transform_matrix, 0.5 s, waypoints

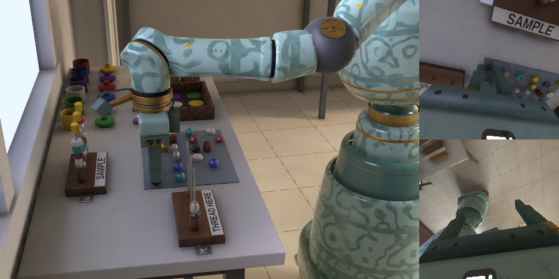R 334 -307 276, 0 0 -100, 0 -100 0, 110. L 579 455 30, 1 0 -100, 12 -99 0, 28. Camera 501 1329 520, -2 -90 -44, -100 2 -1
right matrix: 1.000 -0.002 0.000 0.334 -0.002 -1.000 0.000 -0.307 0.000 0.000 -1.000 0.276; gripper: 0.110
left matrix: 0.993 0.120 0.007 0.579 0.120 -0.993 0.003 0.455 0.007 -0.003 -1.000 0.030; gripper: 0.028

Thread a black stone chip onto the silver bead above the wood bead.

left matrix: 0.993 0.120 0.007 0.579 0.120 -0.993 0.003 0.456 0.008 -0.002 -1.000 0.016
